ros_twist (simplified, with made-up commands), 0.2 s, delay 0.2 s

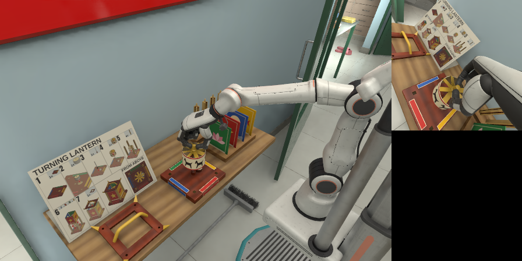R 503 308 180, 2 1 -100, 80 60 2, 4, tips 25 47 154, 26 81 157, 9 64 89, -14 60 80, -31 60 73. Base. Camera -145 899 948, 58 -54 -61, -66 -75 3

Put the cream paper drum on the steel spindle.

twist: {linear: {x: 0.000, y: 0.000, z: 0.000}, angular: {x: 0.00, y: 0.00, z: 0.00}}
gripper: {position: 0.005}
thumb: {thumb_x: -0.001, thumb_y: -0.015, thumb_z: 0.005}
index: {index_x: 0.000, index_y: 0.015, index_z: 0.006}
middle: {middle_x: 0.000, middle_y: 0.000, middle_z: 0.000}
ring: {ring_x: 0.000, ring_y: 0.000, ring_z: 0.000}
little: {little_x: 0.000, little_y: 0.000, little_z: 0.000}
cmd_vel: {linear: {x: 0.000, y: 0.000}, angular: {z: 0.00}}
